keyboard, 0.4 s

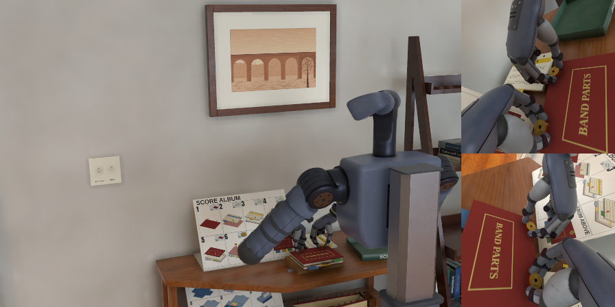R 360 816 1997, 1 100 0, -99 1 17, 17, tips 15 30 124, 24 62 126, 6 63 125, -10 41 58, -22 41 53. L 257 816 1961, 0 100 0, -53 0 -85, 17, tips 15 -30 124, 24 -61 126, 6 -64 125, -9 -41 58, -21 -40 52. Base. Camera 886, -1 20 98, 100 3 0

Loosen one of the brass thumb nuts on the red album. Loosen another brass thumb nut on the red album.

R> d1 q42 x15 ring 0 1 -1 little 0 1 -2 L> d1 q41 x15 middle 0 2 -1 ring -1 -1 0
